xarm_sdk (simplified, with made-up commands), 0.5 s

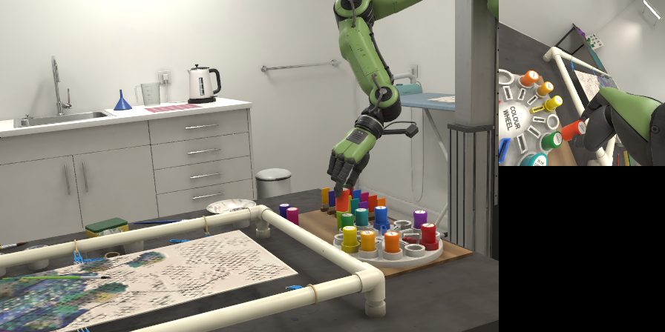R 236 -621 129, -17 -29 -94, 65 -75 12, 13, tips 15 26 124, 16 65 125, 7 44 65, -10 41 57. Base. Camera 1370 -1036 450, -96 18 -21, 20 98 -7
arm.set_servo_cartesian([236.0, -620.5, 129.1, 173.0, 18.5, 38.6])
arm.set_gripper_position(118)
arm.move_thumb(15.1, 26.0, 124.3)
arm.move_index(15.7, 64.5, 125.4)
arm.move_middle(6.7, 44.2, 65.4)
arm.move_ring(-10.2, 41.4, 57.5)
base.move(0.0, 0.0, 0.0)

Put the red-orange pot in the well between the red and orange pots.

arm.set_servo_cartesian([345.5, -553.8, 124.7, 172.8, 15.5, 51.5])
arm.set_gripper_position(0)
arm.move_thumb(16.1, 39.2, 121.2)
arm.move_index(16.9, 52.4, 121.8)
arm.move_middle(6.7, 45.2, 62.9)
arm.move_ring(-10.2, 43.0, 55.6)
base.move(-0.2, 0.0, 0.0)
